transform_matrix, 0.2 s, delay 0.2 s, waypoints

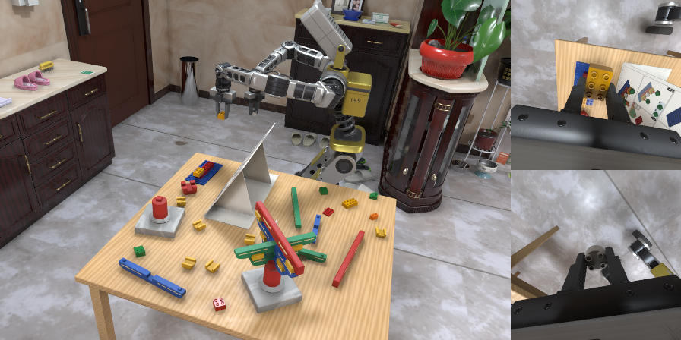R 449 -80 118, 0 0 -100, -57 -82 0, 30. L 512 291 244, 0 -1 -100, -99 17 0, 31. Base. Camera 9 1921 1011, 17 -83 -52, -97 -24 7
right matrix: 0.822 -0.570 -0.002 0.449 -0.570 -0.822 0.004 -0.080 -0.004 -0.002 -1.000 0.118; gripper: 0.030
left matrix: -0.167 -0.986 0.003 0.512 -0.986 0.167 -0.006 0.291 0.005 -0.004 -1.000 0.244; gripper: 0.031
base: 0.000 0.000 0.000

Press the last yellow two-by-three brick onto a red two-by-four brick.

right matrix: 0.822 -0.570 -0.005 0.449 -0.570 -0.822 0.003 -0.080 -0.006 0.000 -1.000 0.118; gripper: 0.000
left matrix: -0.177 -0.984 0.007 0.528 -0.984 0.176 -0.005 0.336 0.004 -0.008 -1.000 0.154; gripper: 0.021
base: 0.000 0.000 -0.001
